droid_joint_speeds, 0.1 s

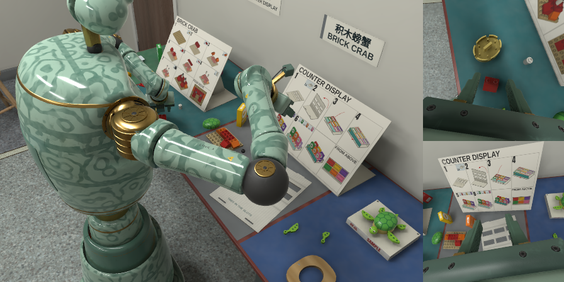R joints 96 67 -79 130 -145 86 33, 508 -247 327, 69 12 -71, 17 -98 0, 44. L joints 61 51 -94 129 86 -137 18, 346 292 57, 22 48 -85, 91 -42 0, 49. Torso joints 330. Base. Camera -123 -872 956, 39 64 -66, 85 -53 0

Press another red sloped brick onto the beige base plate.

[0.00, 0.00, 0.00, 0.00, 0.00, 0.00, 0.00, 0.60, -0.23, -0.11, -0.04, -0.27, -0.45, 0.30, -0.21, 0.55, 0.000, 0.000, 0.000, 0.00]
